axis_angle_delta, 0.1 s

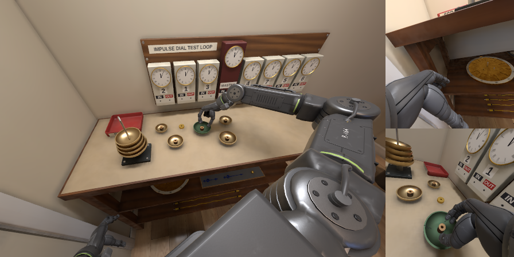R 473 -349 898, -10 29 -95, 94 33 0, 30, tips 13 18 104, 20 60 106, 5 61 105, -8 34 56, -18 33 51. L 336 139 705, 1 -43 -90, -100 -5 1, 81, tips 13 10 103, 18 -89 104, 3 -89 105, -11 -90 102, -24 -88 86. Base. Head -33 44. Camera 120 -46 1311, 60 -39 -70, -55 -83 0

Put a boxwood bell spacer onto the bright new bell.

right position: 0.3 0.5 -0.7; gripper: 3.0; thumb: 0.0 0.0 0.0; index: 0.0 0.0 0.0; middle: 0.0 0.0 0.0; ring: 0.0 0.0 -0.1; little: 0.0 0.1 0.0
left position: 0.0 0.0 0.0
base: 0.0 0.0 0.0
